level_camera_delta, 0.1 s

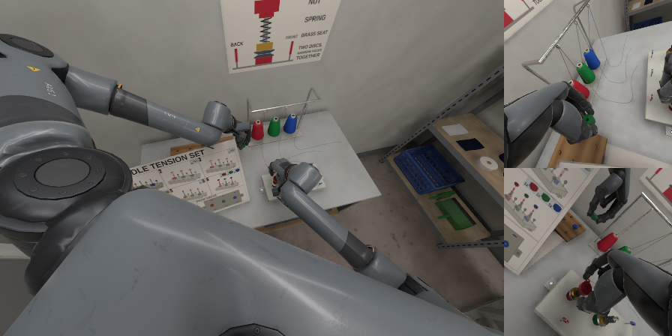R 102 638 293, 3 100 -1, -37 2 93, 21, tips 16 20 124, 26 72 125, 6 44 74, -13 40 66. L -36 580 421, 1 98 -18, -51 -15 -85, 17, tips 17 -29 124, 25 -62 124, 6 -63 124, -13 -42 56. Base. Head 22 62. Camera 741, 0 88 47, 100 0 0

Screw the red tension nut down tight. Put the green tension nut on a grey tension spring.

R501500501499456501499t500500499i500500500m500500501r500500500 L501500500500500500485t502487496i499506498m500507497r500500501 B500500500
